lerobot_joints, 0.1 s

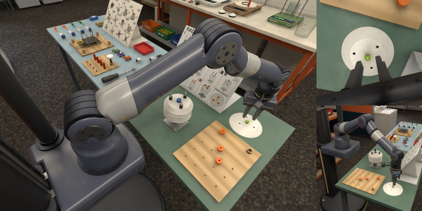R joints 20 71 43 0 67 -50, 652 -213 60, -1 0 -100, -51 86 0, 31. Torso joints 584. Base. Camera 11 -330 644, 45 52 -72, 77 -64 2
{"j1.pos": 19.7, "j2.pos": 70.9, "j3.pos": 42.7, "j4.pos": -0.2, "j5.pos": 66.8, "j6.pos": -50.1, "grip.pos": 28, "t1.pos": 583.8, "forward.pos": 0.0, "left.pos": 0.0, "turn_left.pos": 0.0}

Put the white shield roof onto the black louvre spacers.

{"j1.pos": 19.8, "j2.pos": 71.3, "j3.pos": 42.5, "j4.pos": -0.2, "j5.pos": 66.6, "j6.pos": -50.2, "grip.pos": 28, "t1.pos": 583.8, "forward.pos": 0.0, "left.pos": -0.1, "turn_left.pos": 0.0}
